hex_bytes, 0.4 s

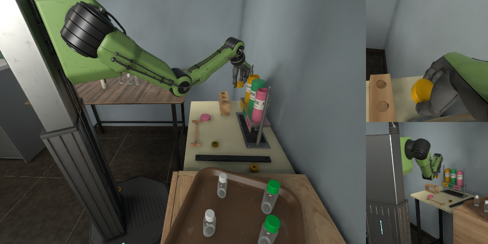R 267 362 895, 0 100 0, 72 0 70, 45, tips 15 17 124, 24 77 126, 6 76 125, -11 43 56. Base. Camera 1292, -3 55 84, 100 6 0

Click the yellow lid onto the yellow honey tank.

7626B33D880281187BAF1800800800800800800800800800800800800800800800
